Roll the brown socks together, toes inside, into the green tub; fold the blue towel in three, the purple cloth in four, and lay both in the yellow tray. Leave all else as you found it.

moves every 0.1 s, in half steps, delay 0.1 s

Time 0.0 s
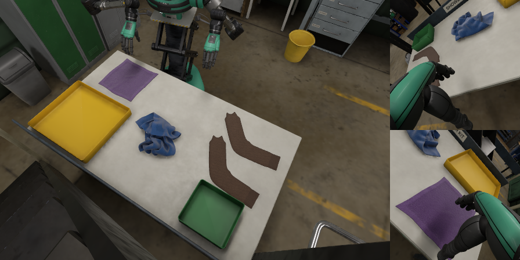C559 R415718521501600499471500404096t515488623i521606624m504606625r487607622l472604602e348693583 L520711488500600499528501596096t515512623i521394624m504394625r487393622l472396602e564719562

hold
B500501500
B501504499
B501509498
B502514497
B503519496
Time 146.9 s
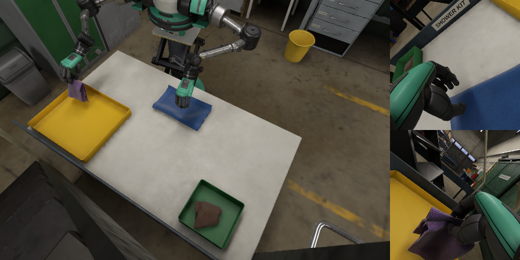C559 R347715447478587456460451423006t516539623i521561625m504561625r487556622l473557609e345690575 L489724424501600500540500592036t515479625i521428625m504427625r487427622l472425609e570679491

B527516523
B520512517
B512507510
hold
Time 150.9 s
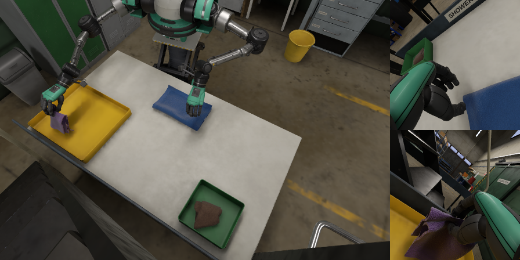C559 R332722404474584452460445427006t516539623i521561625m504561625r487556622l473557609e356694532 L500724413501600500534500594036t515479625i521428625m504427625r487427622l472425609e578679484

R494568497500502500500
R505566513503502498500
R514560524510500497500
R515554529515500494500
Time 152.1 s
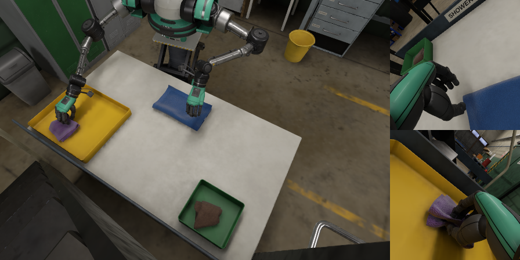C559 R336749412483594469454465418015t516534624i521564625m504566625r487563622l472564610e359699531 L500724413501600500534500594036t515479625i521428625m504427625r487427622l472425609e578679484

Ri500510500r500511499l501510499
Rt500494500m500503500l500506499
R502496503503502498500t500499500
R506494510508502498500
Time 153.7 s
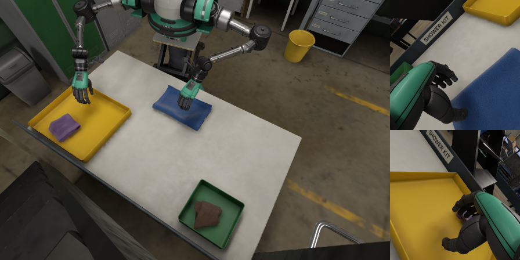C559 R365732440499598480505480402058t515510624i521583625m504583625r487584621l472586609e346687555 L491727428496600497566505575058t515490625i521417625m504417625r487416622l472414609e582678489

R586504575502454499500 L464512561497544506500
R586504575503454498500 L466512560497544506500
R588502574503454498500 L464512561499544505500
R589502575502454499500 L466510560499544505500
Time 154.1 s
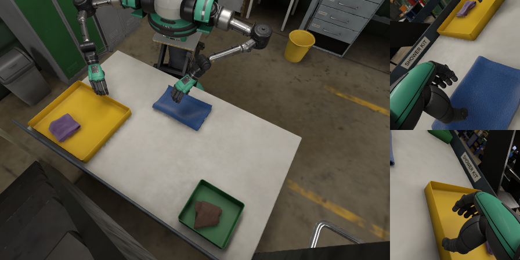C559 R383733455505598482536482408058t515510624i521583625m504583625r487584621l472586609e345685565 L484729440491600497586510550058t515490625i521417625m504417625r487416622l472414609e584678492

R589504575502454499500 L464512561497544506500
R588502574502456499500 L466512560497544506500
R584502571503456498500 L466512557497542506500
R578502565502460499500 L469510553497538506500
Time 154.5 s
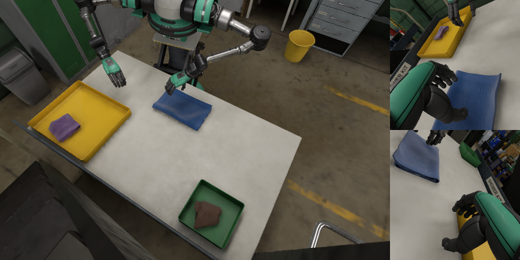C559 R401733471510598485562482424058t515510624i521583625m504583625r487584621l472586609e344683570 L476732453486599498597514521058t515490625i521417625m504417625r487416622l472414609e583679491

R560502550502468499500 L475506540498530504500
R541502534502478499500 L484504528499520503500
R521500516 L494502513501510502500
L498500504
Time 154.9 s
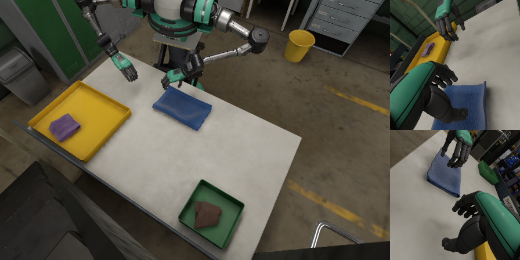C559 R412734480513599489576483438058t515510624i521583625m504583625r487584621l472586609e345683571 L471733460483599499599517502058t515490625i521417625m504417625r487416622l472414609e581682488

L499498498500500500500
hold
L500500500
B501506498
B501515494
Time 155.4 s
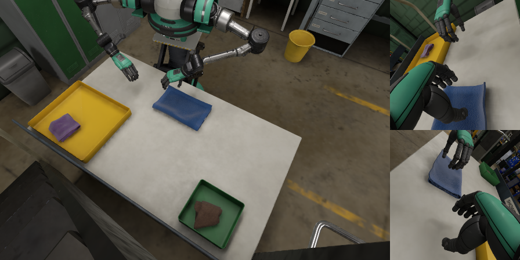C559 R412734480513599489576483438058t515510624i521583625m504583625r487584621l472586609e345683571 L471733460483599500599517502058t515490625i521417625m504417625r487416622l472414609e581682488

B503527489
B504537484
B505547481
B506554478
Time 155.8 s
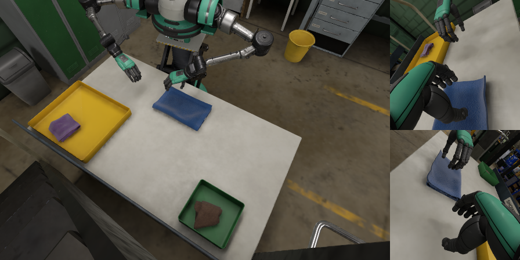C559 R418734478513598488575483436058t515510624i521583625m504583625r487584621l472586609e353683571 L477733457484599500599516499058t515490625i521416625m504417625r487416622l472414609e587682481

B507559475
B508563473
B507565473
L502500499 B507564474
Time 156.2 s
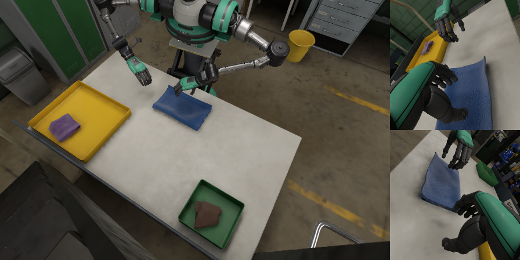C559 R434734471512599488570483431058t515510624i521583625m504583625r487584621l472586609e376683568 L491733446484599501598517492058t515490625i521417625m504417625r487416622l472414609e603682462

B507561474
B507557476
B506550479
B505542483
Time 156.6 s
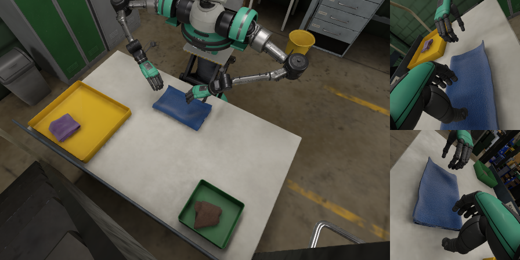C559 R451733463511599487565483426058t515510624i521583625m504583625r487584621l472586609e399683564 L506733433483599502597517485058t515490625i521417625m504417625r487416622l472414609e618682442

B504532486
B502522491
B501510496
hold
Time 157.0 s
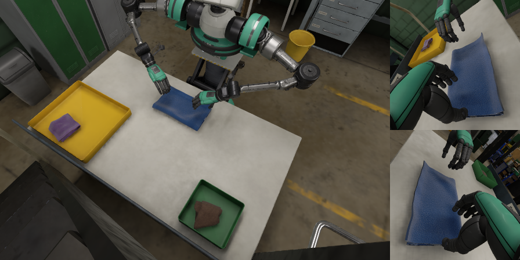C559 R460734457510599487562483423058t515510624i521583625m504583625r487584621l472586609e412683560 L514734425483599503597517481058t515490625i521417625m504417625r487416622l472414609e626682429

hold
hold
hold
hold
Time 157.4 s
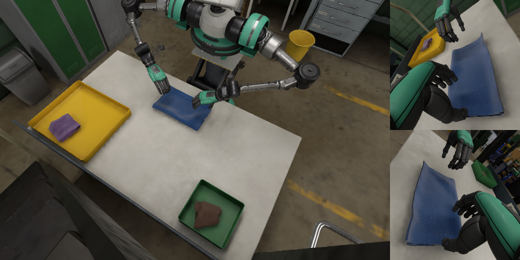C559 R460734457511598486562483423058t515510624i521583625m504583625r487584621l472586609e413683560 L513733425484599503597516481058t515490625i521416625m504417625r487416622l472414609e626682429

R500512500 L502512499
R497546502 L502546499
R497574502 L502574496
R497576502 L504578495
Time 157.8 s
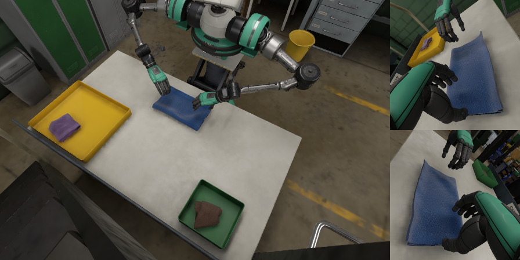C559 R460737457510599486562483423058t515510624i521583625m504583625r487584621l472586609e413684560 L514737425484599503597517481058t515490625i521416625m504417625r487416622l472414609e626683429

R497562502501500502500 L504564495
R499546503 L503548498
R501532502 L501532502
R500518500 L498518501
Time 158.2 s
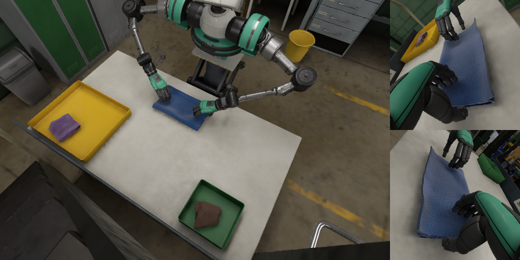C559 R459751457510599487562484423058t515510624i521583625m504583625r487584621l472586609e413689559 L514751424484599503597516481058t515490625i521416625m504417625r487416622l472414609e625687429

R500510500 L498510501
R502506499 L500508500
R502506499 L500508500
R502508499 L500508500
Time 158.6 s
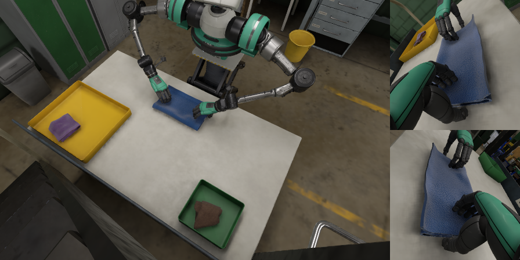C559 R459754457510599487562484423058t515510624i521583625m504583625r487584621l472586609e414690558 L514754424484599503597516481058t515490625i521416625m504417625r487416622l472414609e624688428

Rt500501500i500499500r500497500l500497500 L498508501501500502500t500499500i500501500r500504500l500503500
R502508496499500498500t500506500i500497500m500499500r500494500l500494500 L497508502502500503500t500494500i500504500m500502500r500506500l500506500
R504506495498500497500t501511500i500495500m500498500 L494506501t501489499i500506500m500503500
R504506495495500496500t501517499i500493500m500496500 L494506501503500505500t501483499i500508500m500504500
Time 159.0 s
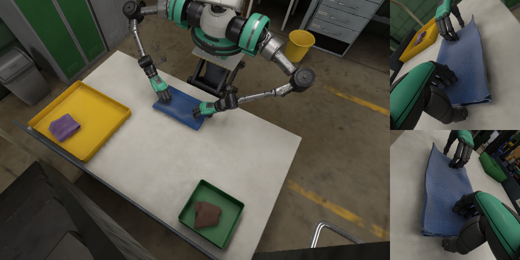C559 R460754457510599487562484423059t515509624i521583625m504583625r487581621l473583609e414690558 L514754424483599503597517481058t515490624i521417625m504417625r487419622l472417610e624688428

R503506494494500494500t501518498i500492499m500496499r500498500l500498500 L491506501502500508500t501487499m500504500r500503500l500503500
R504504495494500494500t501515498i500491499m500495500r500496500l500496500 L494504501502500508500t501487498i500509499m500506499r500505500l500505500
R506502494495500496500t500511498i500491499m500494500r500494500l500494500 L494502501501500506500t501489498i500509499m500507499r500506500l500506500
R504502495494500497500i500492499m500494500r500494500l500494500 L494502501501500506500i500508499m500506499r500506500l500505500
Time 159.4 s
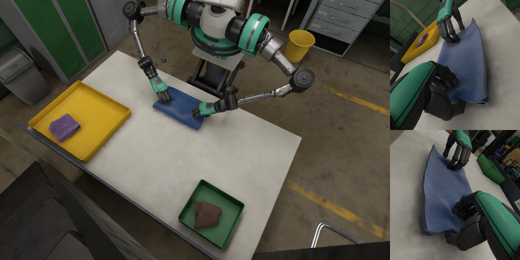C559 R461754456513598484561480423035t515526623i521575625m504578624r488577621l472579609e414691558 L513755424480598504596521481036t516475623i521425625m504423625r487424622l472422610e624689428

R504504495494500494500t501507499i500492499m500494500r500494500l500495500 L492504502502500508500t500492499i500507499m500506500r500505500l500505500
R502504496494500494500t501506499i500493499m500495500r500495500l500495500 L494504501502500508500t500494499i500506499m500505500r500505500l500505500
R504504495491500493500t501506499i500493499m500496500r500496500l500496500 L494502501502500511500i500506499m500505500r500504500l500504500
R502504496491500493500t501506499i500494500m500496500r500496500l500496500 L494504501502500511500t501494499i500506500m500504500r500504500l500504500
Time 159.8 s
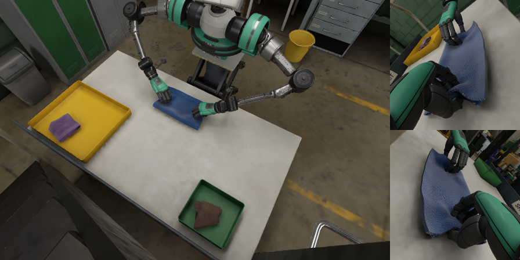C559 R462754454516597480560474424021t516533622i521568624m504571624r488570621l472572609e414691558 L511755425475597505595526481020t515466622i521432624m504429624r488431622l472429610e624690429

R502504496490500492500i500494500m500496500r500496500l500496500 L494504501503500512500m500504500r500503500l500503500
R504504495489500490500t501506499 L494502501504500514500t501494499i500505500m500504500r500503500l500503500
R504506495487500489500t501507498i500494499m500496500r500497500l500497500 L494504501504500519500t501494499i499506499m500505500r500503500l500504500
R503506498483500487500t501508498i499494499m500496500r500497500l500497500 L494504501504500523500t501494498i499506498m500505499r500503500
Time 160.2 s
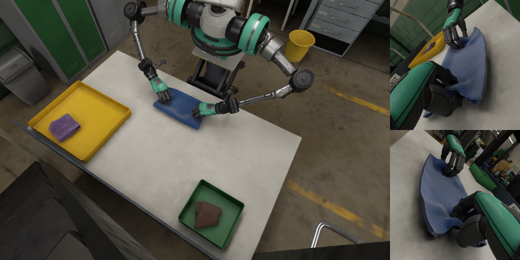C559 R462754453521594473559466427016t516534622i521565625m504567624r488565621l472567609e415692559 L510755425467594507592534482014t515464622i521436625m504433625r488436621l472433610e624691430

R501506497483500487500 L496504500503500521500t501494498i500506498m500505499r500503500l501503500
R502504496489500490500t501508498i500494498m500496499r500497500l500498500 L495502499504500514500t501494498i500506498r500503500l501503500
R504502495i500493498l500498500 L493502500
R502504496t500508498m500496499 L494502501501500502500t501494499
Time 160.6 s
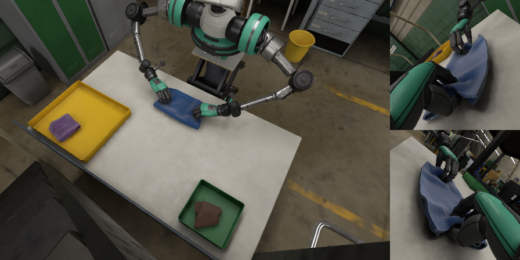C559 R463754453529589464555454431013t516536622i521564625m504566625r487563621l472564609e416695562 L508755425455589509587546483009t515461621i521438624m504436624r488439622l473437610e626694432

L497502499
R501504497r500499500
L497504499t501494498i500506499m500503499r500501500l500501500
Rm500496499r500498500l500499500 L497506499
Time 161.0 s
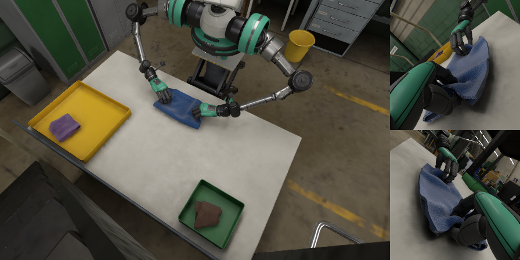C559 R463754452529588463555453431013t516536622i521564625m504565625r487561622l472562609e416695562 L508755425454588509587547483008t515461622i521438624m504437624r488440622l473439610e625695432

Lt501494498r500502500
Lt501493498i500507498m500504499
R501506497t500508497i500493498 Ll500501500
L498506501
hold
Li499507498
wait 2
R501492497 L497494499
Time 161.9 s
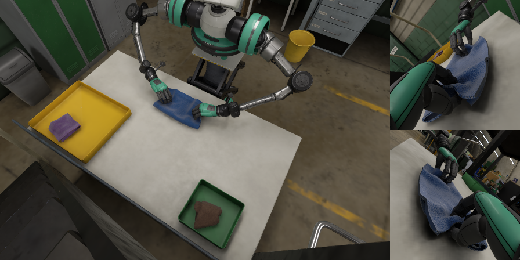C559 R464754452529588463555453431012t516537622i521564625m504565625r487560622l472561609e416695561 L507755425454588509586547483007t515461622i521439625m504438624r488441622l473440610e625695432

R501476497 L497478499
R501450495 L495454499r500501500
R500430493 L495432499i500507498l500501500
R496420489i500495499 L489420493t501492497m500503499r500501500
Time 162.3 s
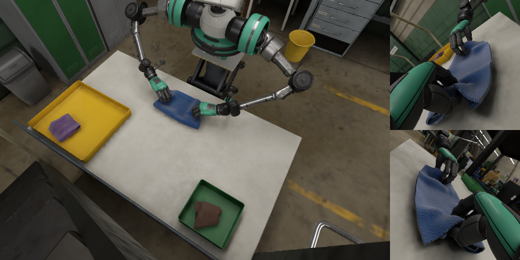C559 R464750451529588464555453431008t516538621i521561624m504562624r487560622l472561609e416693562 L507751425454588509587547483006t515461622i521439625m504439624r488442622l473440610e626693432

R489424481499500503500t501507498 L482424485499500498500
R471438463500500504500 L463440469495500496500
R451456445501500506500m500498500r500499500l500499500 L444456449494500494500
R436472431503502510500t500508498i499494499 L430470432493500492500e432518452
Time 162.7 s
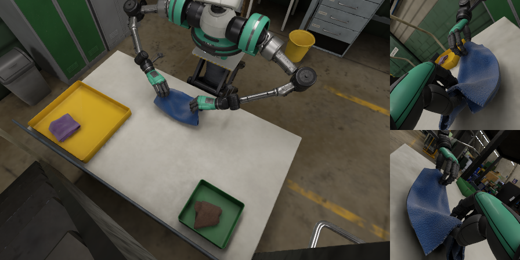C559 R461735448527589463556454431008t516539622i521561624m504562624r487560622l472561609e414689561 L503736422455589508587546482006t515461622i521439625m504439624r488443622l473441609e624689429

R426478423504502511500r500498500e491514433 L423478425492500491500r500501500e418516448
R425482421504502511500m500497499l500499500e494512427 L419480422490500492500i500507498e411512453
R425482421504502511500t501509497i500493498r500498500l500498500e496510423 L420480424490498492500
R425482421503502512500t501510497m500496499r500498500e501508420 L420480424490498492500
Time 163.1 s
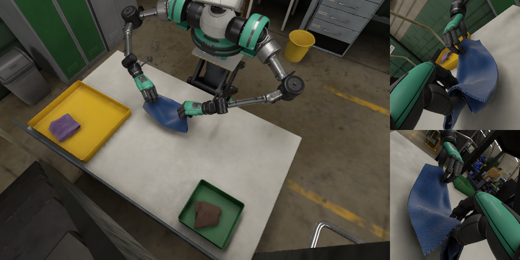C559 R447730433521592466558460429007t516538622i520560625m504561625r487558622l472560609e412692548 L488731407460592504590540480006t515461622i521440625m504439624r488443622l473441609e608693419

R424482422503502512500e505504418 L420482424490500492500t501491497
R424480422503502512500e508498416 L419480422489500493500
R425484424503502512500i500493498r500499500l500499500e513492411 L419484422490500492500i499507498
R427484424503502512500t501511496m500497499e518486408 L423484425490498492500m500503500l500501500
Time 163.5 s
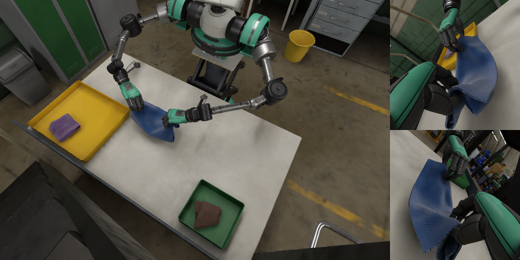C559 R431726417513594468561467428007t516538623i521560625m504560625r487557622l472559609e413693531 L471727391466594498592533478006t516461622i521440625m504440624r488444622l473441609e587692413

R433484430502502511500r500499500e522482412 L429482431491498493500
R448488447502502508500 L446488448492500495500t501490497
R465490465501502506500i499493498m500497499r500499500 L463490466494500497500i500507498r500501500
R484494484l500499500 L483496482m501503499
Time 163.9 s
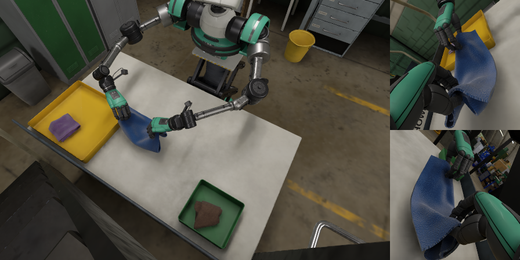C559 R417724403507595471562473427006t516538623i521559625m504560625r487556622l472558609e417690513 L457724378471596494594527477006t516462623i521441625m504441625r488444622l473442609e566689412

R495496496499500503500 Lt501489496l500501500
R498500501499500503500m500497499r500499499 Li499508498r500501500
Ri500493498
Lm500503499
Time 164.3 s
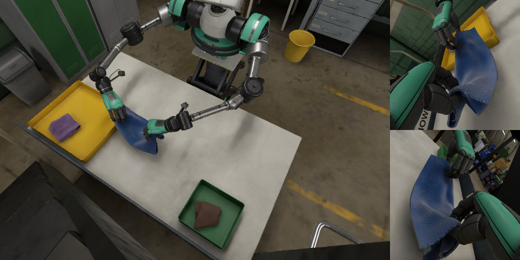C559 R415723400505595471563474426006t516538623i520559625m504560625r487556622l472557609e419689510 L455723375472596492594526477006t516462623i521441625m505441625r488445622l472443609e562688413

Rr500499500 Lt501488496r500501500
R501498502 Lm500504499l500501500
Rt501512496 B500498500
Lr500501500 B500493500
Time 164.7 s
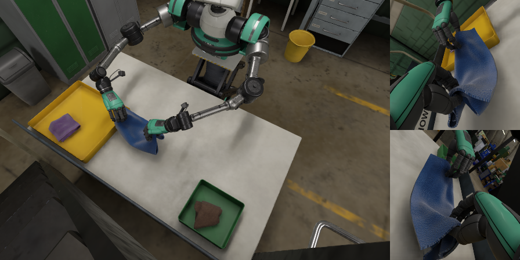C559 R415723400505595471562474426006t516538623i521559625m504560625r487556622l472557609e419689510 L455723375472596492594526477005t516462623i520441625m504441625r488446622l472444609e562688413

Ri500492498m500497499 Li500508497 B500484500
B500473500
Rm501496499r500499500l500499500 B500464500
Rt501513495i499492497r500498500 Lt501487496 B500456500
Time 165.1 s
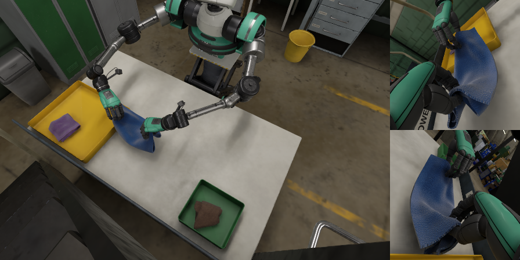C559 R409723404505596471563475426006t516538623i521558625m504559625r487556622l472557609e413689513 L449724379471596492594526477005t516462623i521441625m504442625r488446622l472444609e557688416

B500449500
Rm500496499 B501443500
Li500509497m500504498l500501500 B501438500
Lr500501500 B500435500
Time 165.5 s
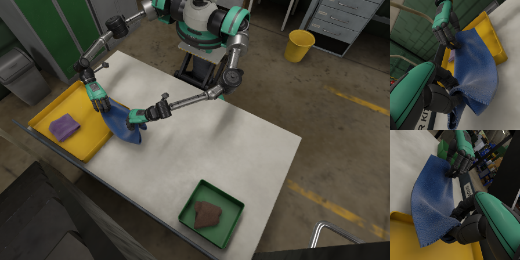C559 R390723415505595471563474426006t516538623i521558625m504559625r487554622l472556609e396689524 L430723390472596492594526477005t516461624i521441625m504441625r488446622l472444609e540688426

B500434500
B500435500
B500436500
B500439500
